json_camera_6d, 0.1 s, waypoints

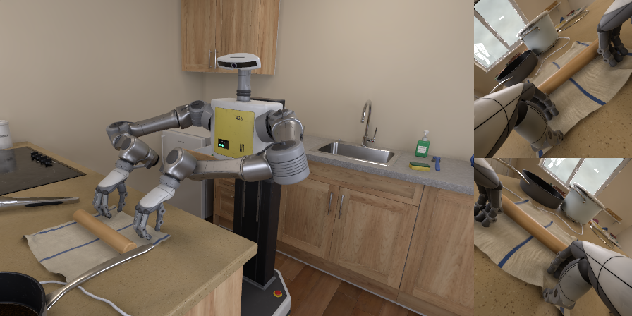R -432 186 987, -4 96 27, -56 20 -80, 30, tips 15 28 134, 25 74 136, 6 73 135, -12 74 132. L -270 225 879, -4 96 28, 65 -19 74, 29, tips 15 -28 134, 25 -74 135, 7 -74 135, -11 -74 132. Base. Camera 1400, 4 -96 -28
{"right": {"position": [-0.432, 0.186, 0.987], "rotation": [0.825, 0.189, -0.532, -0.563, 0.203, -0.801], "gripper": 0.030, "thumb": [0.015, 0.028, 0.134], "index": [0.025, 0.074, 0.136], "middle": [0.006, 0.073, 0.135], "ring": [-0.012, 0.074, 0.132]}, "left": {"position": [-0.270, 0.225, 0.879], "rotation": [-0.758, -0.213, 0.616, 0.651, -0.189, 0.736], "gripper": 0.029, "thumb": [0.015, -0.028, 0.134], "index": [0.025, -0.074, 0.135], "middle": [0.007, -0.074, 0.135], "ring": [-0.011, -0.074, 0.132]}, "base": [0.000, 0.000, 0.000]}

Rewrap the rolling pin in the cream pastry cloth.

{"right": {"position": [-0.434, 0.191, 0.985], "rotation": [0.821, 0.192, -0.538, -0.570, 0.205, -0.796], "gripper": 0.020, "thumb": [0.016, 0.033, 0.134], "index": [0.025, 0.067, 0.136], "middle": [0.006, 0.069, 0.135], "ring": [-0.012, 0.068, 0.132]}, "left": {"position": [-0.272, 0.229, 0.878], "rotation": [-0.758, -0.213, 0.616, 0.650, -0.186, 0.737], "gripper": 0.020, "thumb": [0.016, -0.033, 0.134], "index": [0.025, -0.070, 0.135], "middle": [0.007, -0.068, 0.135], "ring": [-0.011, -0.067, 0.132]}, "base": [0.000, 0.000, -0.001]}
